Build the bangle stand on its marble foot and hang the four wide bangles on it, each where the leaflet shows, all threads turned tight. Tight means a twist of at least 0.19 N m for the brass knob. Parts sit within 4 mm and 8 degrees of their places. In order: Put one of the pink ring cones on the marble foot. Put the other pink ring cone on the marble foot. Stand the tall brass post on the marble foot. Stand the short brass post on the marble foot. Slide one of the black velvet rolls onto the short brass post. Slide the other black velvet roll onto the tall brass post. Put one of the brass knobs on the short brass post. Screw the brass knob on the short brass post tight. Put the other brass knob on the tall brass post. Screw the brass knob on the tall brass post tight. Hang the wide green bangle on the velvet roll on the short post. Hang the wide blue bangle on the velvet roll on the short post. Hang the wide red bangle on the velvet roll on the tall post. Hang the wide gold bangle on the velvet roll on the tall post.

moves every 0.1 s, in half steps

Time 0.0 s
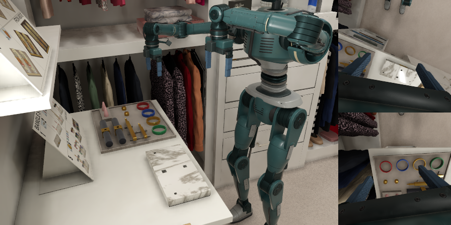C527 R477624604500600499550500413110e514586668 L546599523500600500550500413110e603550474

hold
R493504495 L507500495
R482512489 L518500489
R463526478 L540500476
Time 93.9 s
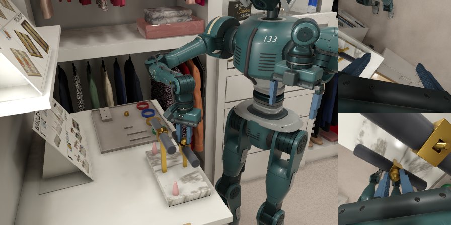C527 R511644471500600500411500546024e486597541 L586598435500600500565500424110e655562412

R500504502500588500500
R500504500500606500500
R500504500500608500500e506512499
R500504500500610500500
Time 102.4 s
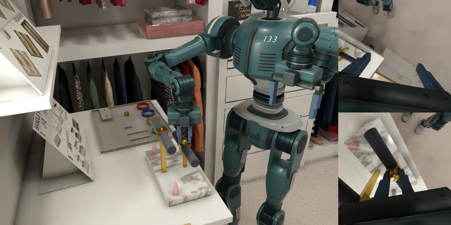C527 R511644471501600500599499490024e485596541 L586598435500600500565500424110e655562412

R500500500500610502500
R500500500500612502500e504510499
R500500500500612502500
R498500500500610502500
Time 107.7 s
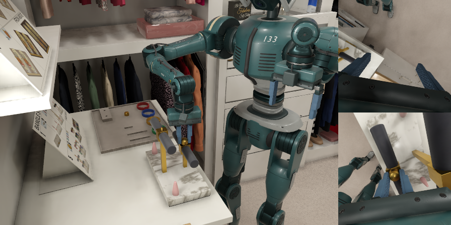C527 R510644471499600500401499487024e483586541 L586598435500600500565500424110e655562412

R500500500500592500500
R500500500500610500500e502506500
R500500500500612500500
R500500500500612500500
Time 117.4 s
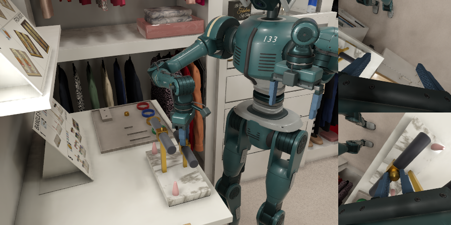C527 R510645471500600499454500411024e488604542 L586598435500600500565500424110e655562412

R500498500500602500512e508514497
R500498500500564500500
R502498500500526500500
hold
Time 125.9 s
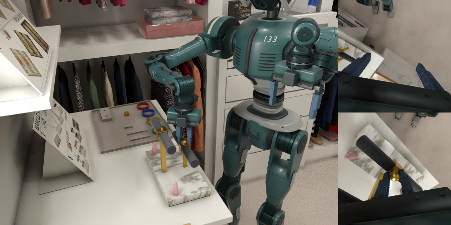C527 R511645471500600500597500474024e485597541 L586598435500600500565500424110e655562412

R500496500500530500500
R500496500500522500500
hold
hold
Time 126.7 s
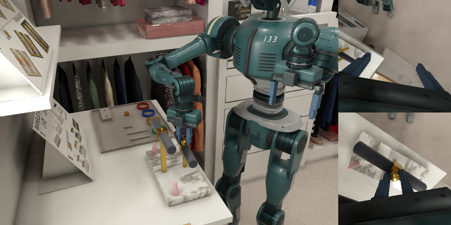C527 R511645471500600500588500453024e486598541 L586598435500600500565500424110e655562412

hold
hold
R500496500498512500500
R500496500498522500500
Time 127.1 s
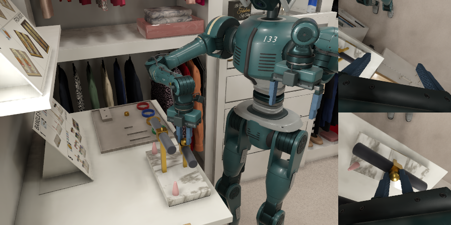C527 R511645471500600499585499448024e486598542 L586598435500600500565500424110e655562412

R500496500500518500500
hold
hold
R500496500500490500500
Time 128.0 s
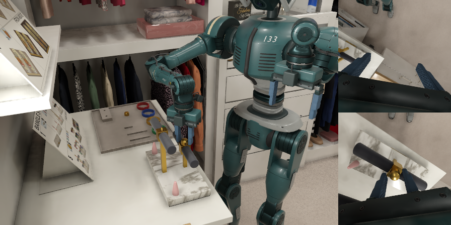C527 R511644471500600499588499453037e486598541 L586598435500600500565500424110e655562412

hold
R500492502
R500484502
R503472506500498500500
R505466515500496500505
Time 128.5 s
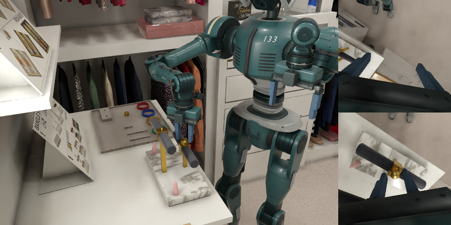C527 R511641472500600499588499453037e485597542 L586598435500600500565500424110e655562412

R508460535500490500500
R514462552500484500500
R514470575500476500500e479484553
R510482590500470500500e475472572
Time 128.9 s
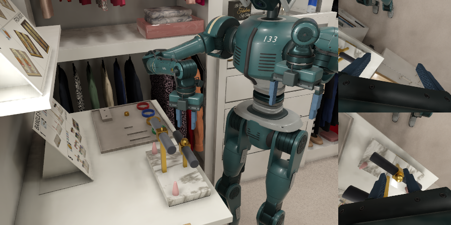C527 R513633482500600499593500464042e482594549 L586598435500600500565500424110e655562412

R497496596502466500500e475468588
R481506597502464500500e482478601
R460516595502464500500
R446524591502464500500
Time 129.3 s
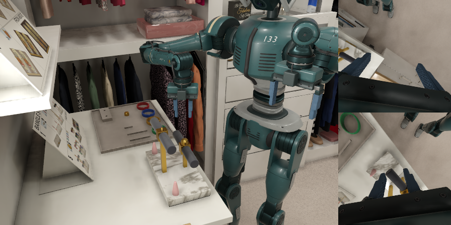C527 R509634503499600499599500489042e478589570 L586598435500600500565500424110e655562412

R437528587500466500500
R432528586500466500500
R432528586502464500500
R432528586502464500500
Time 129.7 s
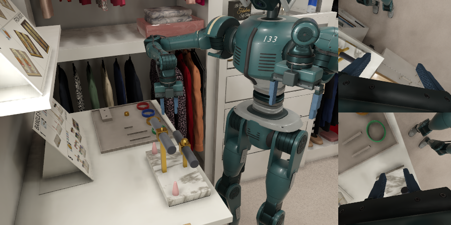C527 R495640521500600499599500515042e481588595 L586598435500600500565500424110e655562412

R432528584500466500500
R430528586500464500500
R432528584500464502500
R430528586500464502500
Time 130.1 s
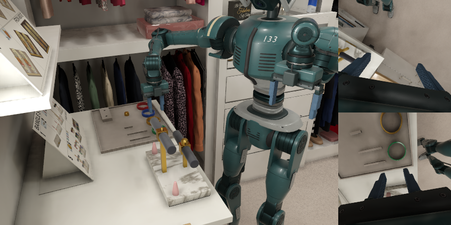C527 R480646539500600499592500540042e489583613 L586598435500600500565500424110e655562412

R432526584500466500500
R432526584500466500500
R432528586500464500500
R430528586500464502500
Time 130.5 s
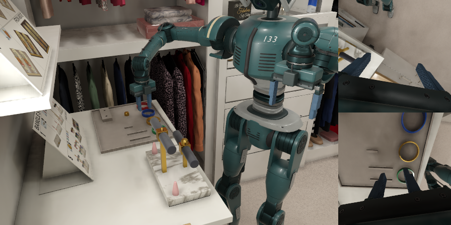C527 R466652557501600499579500562042e497579623 L586598435500600500565500424110e655562412

R432528584500464502500
R432528584500464500500
R432526584500466500500
R436526581500468502500
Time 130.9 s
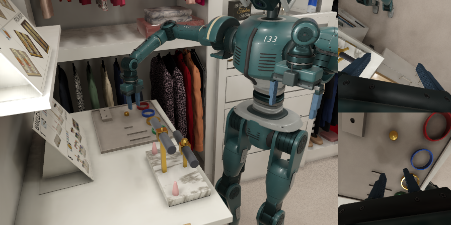C527 R451658575501600499560501580042e499577626 L586598435500600500565500424110e655562412

R442524572500470502500
R454518557500474502500
R466512539502482502500
R480508524502490502500
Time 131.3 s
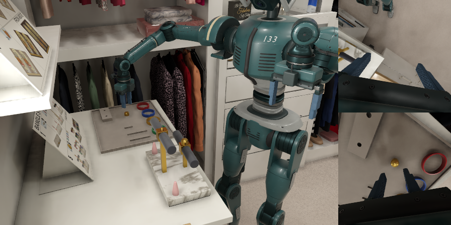C527 R440662588500600499545501589042e499578625 L586598435500600500565500424110e655562412

R492504510500496500500
R497502505500498500500
R500500500
hold
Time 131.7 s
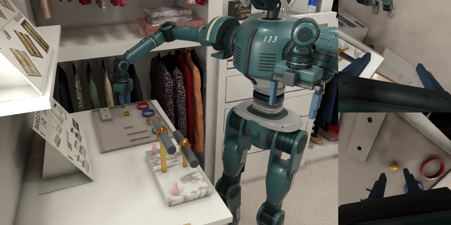C527 R439663589500600499543501590042e498579625 L586598435500600500565500424110e655562412

hold
hold
R500508500
R500520500
R500534500
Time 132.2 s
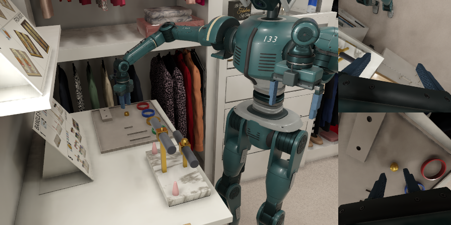C527 R439664589500600499543501590042e498579624 L586598435500600500565500424110e655562412

R498542500
R498544498
R500540498
R500528500
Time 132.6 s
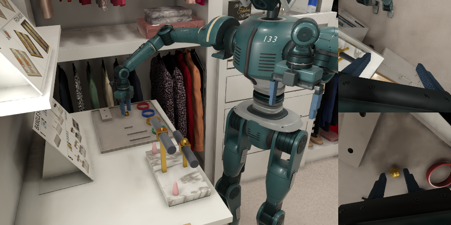C527 R439673589500600499543501590042e496583622 L586598435500600500565500424110e655562412

R500518502
R500508500
hold
hold
R500500500500500500460
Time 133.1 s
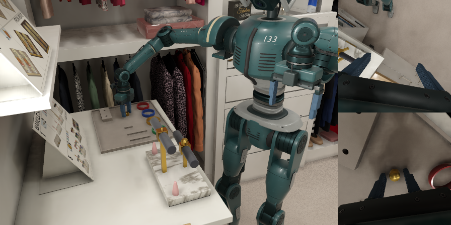C527 R439676589500600499543501590042e495584621 L586598435500600500565500424110e655562412

R500500500500500500460
R500500500500500500460
hold
hold
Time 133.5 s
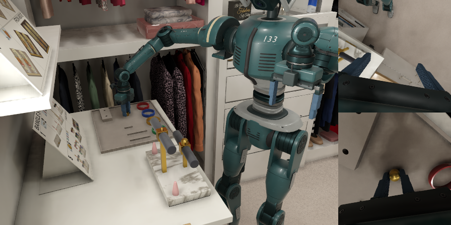C527 R439676589500600499543501590025e495584621 L586598435500600500565500424110e655562412

hold
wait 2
R500494500
R500484500
R500468500
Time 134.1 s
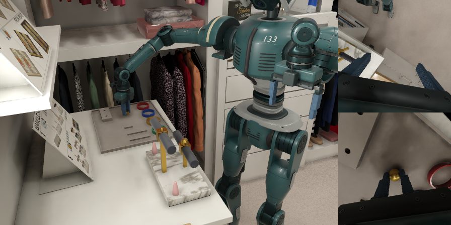C527 R439674589500600499543501590025e496583622 L586598435500600500565500424110e655562412

R500456500
R502444491500498500500
R509438480500494500500
R515438463500486500500
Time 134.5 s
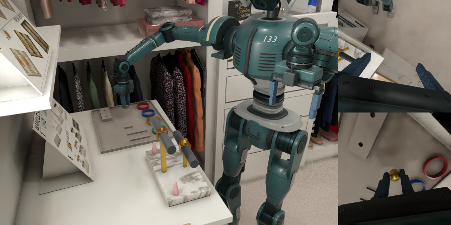C527 R440661586499600499540501592025e498579625 L586598435500600500565500424110e655562412

R524444445500480500500
R531452425500474500500
R535458414500468500500
R540458405500464498500
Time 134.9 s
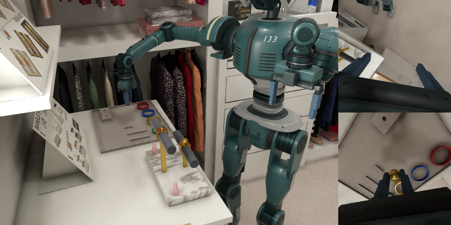C527 R447651570499600500520501598025e497578624 L586598435500600500565500424110e655562412

R541458405500466498500
R541458403500466500500e471508467
R539460401498464500500
R539460401498464500500
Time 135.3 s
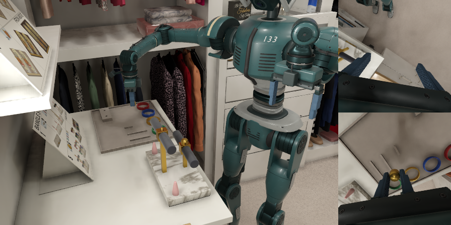C527 R456642549499600499493501600025e492581617 L586598435500600500565500424110e655562412

R541460403500466498500
R541458403500466498500
R541458403500464500500
R539460403500464500500
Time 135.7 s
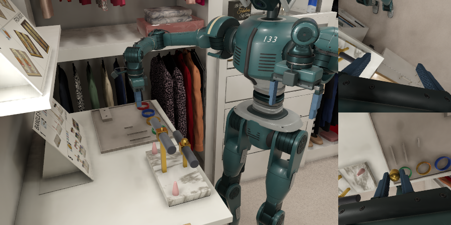C527 R465633529499600499468500595025e484584604 L586598435500600500565500424110e655562412

R539460403500466500500e468498416
R539460403500466500500
R539458403500466500500
R539458403500466500500
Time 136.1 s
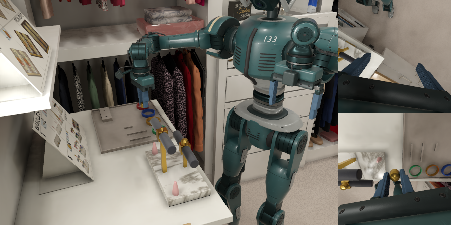C527 R474625508500600500445500583025e478583585 L586598435500600500565500424110e655562412

R539458401498464500500
R539462403498464500500
R541464403500466500500
R543472401500466500500e509478397
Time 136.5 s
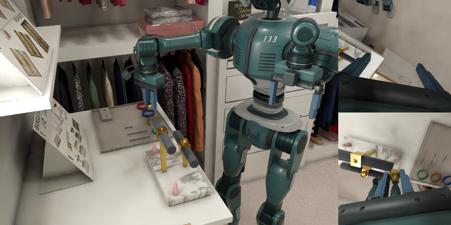C527 R482617487500600500425500566025e477581563 L586598435500600500565500424110e655562412

R541482401500466500500
R536494410498468500500
R532506421498472500500
R524516441498480500500
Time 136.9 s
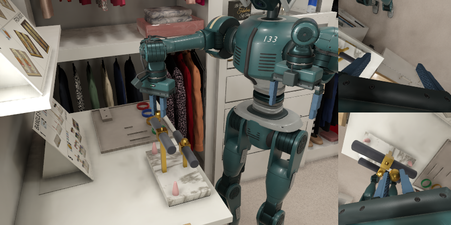C527 R490616469500600500412500548025e481578543 L586598435500600500565500424110e655562412

R517518458498486500500
R508516478
R503512493500498500500
hold
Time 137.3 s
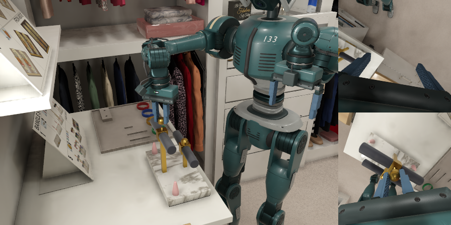C527 R492619465500600499410500543025e484579538 L586598435500600500565500424110e655562412

R500502500
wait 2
R498502500
R498506500
R498510500
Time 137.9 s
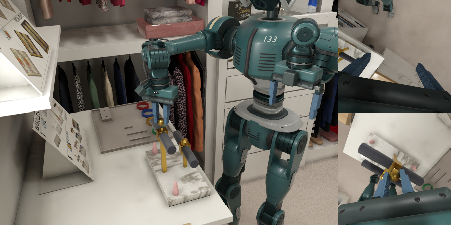C527 R492620465500600499410500544025e484580538 L586598435500600500565500424110e655562412

R500510498
R500510498
R500510500
R500510500
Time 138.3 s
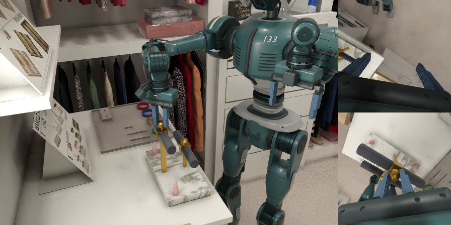C527 R491622464500600499410500544025e484581538 L586598435500600500565500424110e655562412

R500508500
R500508500
R500508500
R500508500
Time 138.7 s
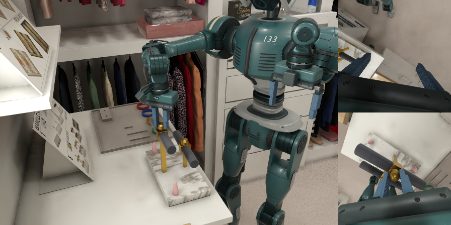C527 R491624464500600499410500544025e484582538 L586598435500600500565500424110e655562412

R500508500
hold
hold
R500502500502542500500
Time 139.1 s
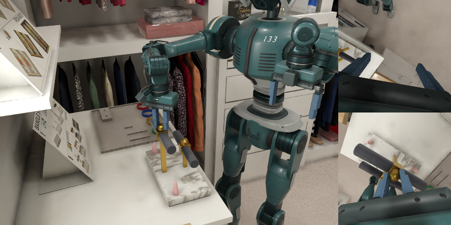C527 R491625464500600499410500544025e484582538 L586598435500600500565500424110e655562412

R500502500502586500500e501500496
R500502500500604500500
R500502500500604500500
R500502500500604500500
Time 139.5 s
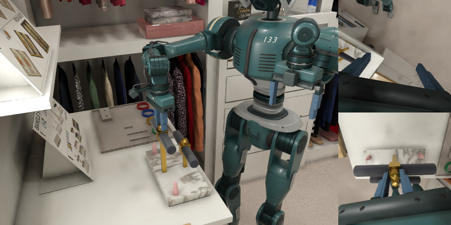C527 R491625464500600500458500591025e484583538 L586598435500600500565500424110e655562412

R500502500500604500500
R500502500500606500500e502502500
R500502500500604500500
R498502500500606500500
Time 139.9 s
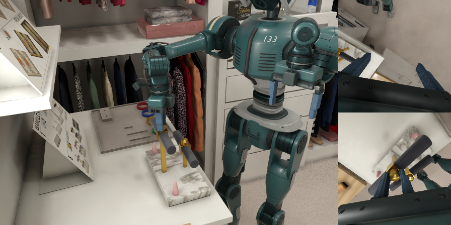C527 R491625464500600500534500594025e484584538 L586598435500600500565500424110e655562412

R500502500500604500500
R500502500500604500500
R500502500500604500500e502504498
R500502500502606500500
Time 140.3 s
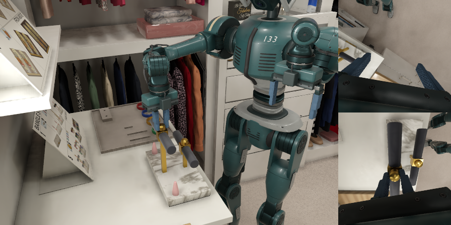C527 R491625464500600499590500544025e485586538 L586598435500600500565500424110e655562412

R500502500502604500500
R500502502500604500500
R500502502500604500500e498496502
R500502500502604500500e496484503
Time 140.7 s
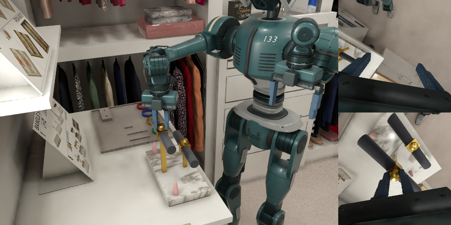C527 R491625465500600499595500470025e485587538 L586598435500600500565500424110e655562412

R498502500502606500500
R500502500502606500500
R500502500500604500500
R500502500500604502500
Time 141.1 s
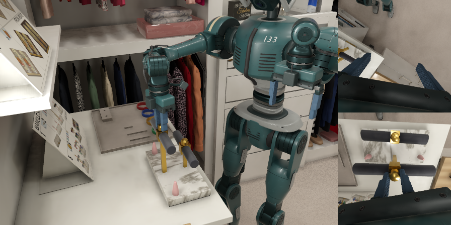C527 R491625464500600499547499411025e485587537 L586598435500600500565500424110e655562412

R500502500502604500500e500492500
R500502500502604500500e496482503
R498502502500606500500
R500502502500604502500
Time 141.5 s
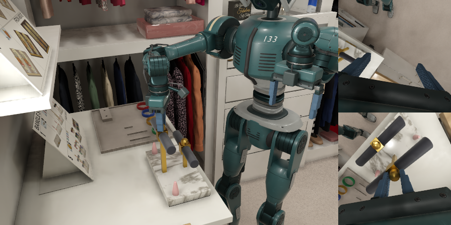C527 R491625464500600499472499404025e484586538 L586598435500600500565500424110e655562412

R500502500502604500500
R500502500502604500500e502502498
R500502500502600500511
R500502502500562500500
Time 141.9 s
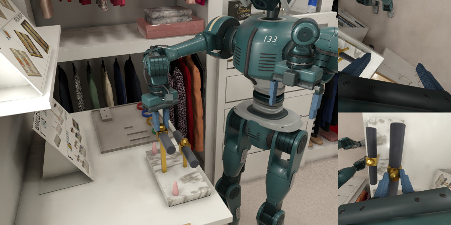C527 R491625464500600500414500450027e485587537 L586598435500600500565500424110e655562412

R500500500500522500500
hold
R500498500500492500500
R500500500500454500500
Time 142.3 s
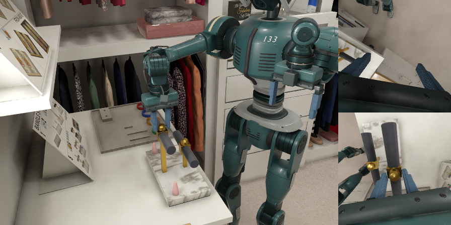C527 R491625465500600500410500457036e485588537 L586598435500600500565500424110e655562412

R500500500500414500500
R500500500500394500500
R500500500500388500500
R500500500500388500500e498488502
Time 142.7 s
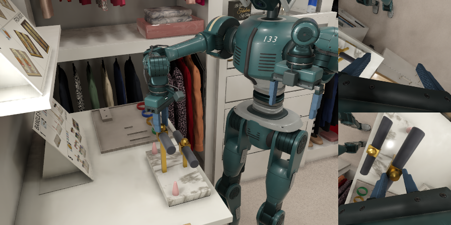C527 R491625465500600500460500408036e485587538 L586598435500600500565500424110e655562412

R500500500500390500500
R500500500500390500500
R500500500500390498500
R500500500500388498500
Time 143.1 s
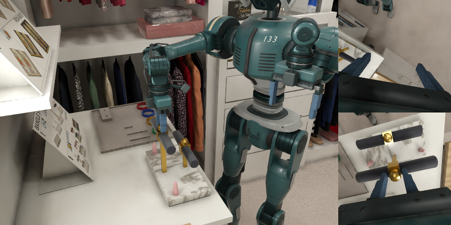C527 R491625464500600500540500408036e484585538 L586598435500600500565500424110e655562412

R500500500500390500500e498486500
R500500500500390502500
R500500500500390500500
R500500500500388500500
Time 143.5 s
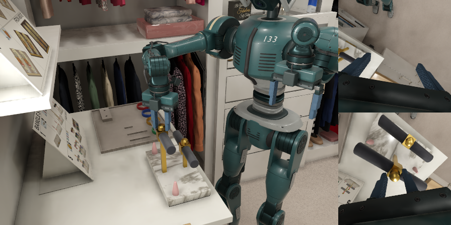C527 R491625464500600500594500466036e484583538 L586598435500600500565500424110e655562412

R498500500500388500500
R500500500500390500500
R500500500500388500500e498492502
R500500500500388500500
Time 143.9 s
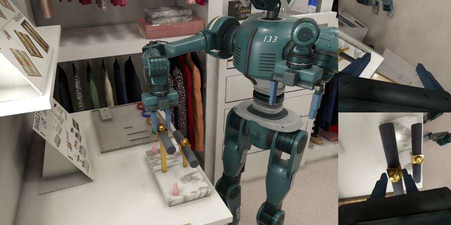C527 R491625465500600500589500546036e484582538 L586598435500600500565500424110e655562412

R500500500500388500500
R500500500500388500500
R500500500500390500500e500490500
R500500500500390500500
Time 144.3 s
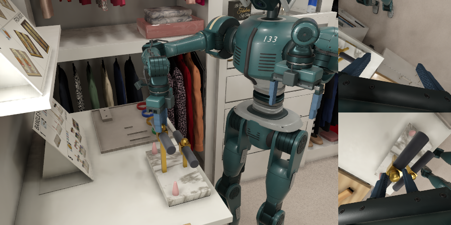C527 R491625465500600500528500596036e484581538 L586598435500600500565500424110e655562412

R500500500500388500500
R500500500500390500500
R500500500500390500500
R500500500500388500500e498490502
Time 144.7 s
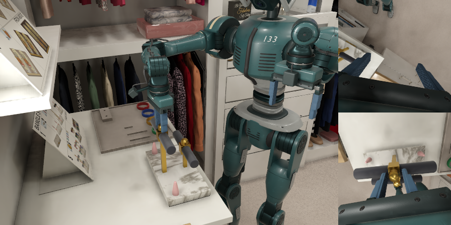C527 R491625465500600500448500586036e483580538 L586598435500600500565500424110e655562412

R500500500500390500500
R500498500500390500500
R500500500500398498500
R500500500500434498500
